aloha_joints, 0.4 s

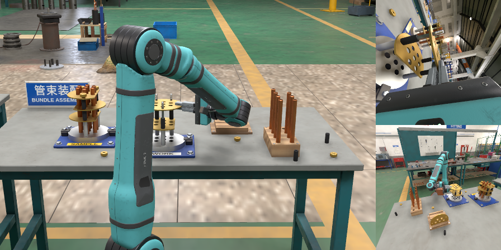R joints 60 -1 127 80 103 -37, 473 -280 168, 69 72 0, 0 0 100, 4. Base. Camera -1176 277 680, 89 -32 -32, -34 -94 0
[1.042, -0.012, 2.209, 1.403, 1.797, -0.646, 0.03, 0.000, 0.000, 0.000]

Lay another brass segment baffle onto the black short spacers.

[1.042, 0.019, 2.241, 1.393, 1.791, -0.706, 0.00, 0.000, 0.000, 0.000]
